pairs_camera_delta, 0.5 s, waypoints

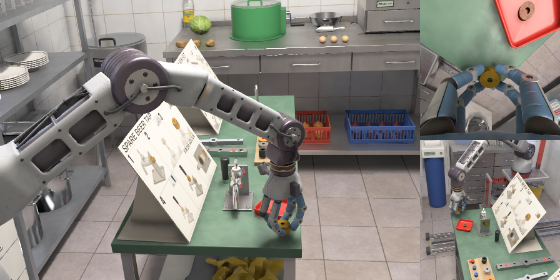R 179 209 1250, 6 91 41, 84 -27 47, 17, tips 19 -17 146, 18 16 146, -18 17 146, -18 -17 146. Camera 754, -7 -91 -41

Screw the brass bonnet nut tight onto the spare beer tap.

position x=-37 y=-82 z=+20 rotation rx=-3.0 ry=-47.5 rz=-21.0 grip=-16 thumb thumb_x=+0 thumb_y=+12 thumb_z=-5 index index_x=+0 index_y=-19 index_z=-8 middle middle_x=+0 middle_y=-17 middle_z=-7 ring ring_x=+0 ring_y=+18 ring_z=-8
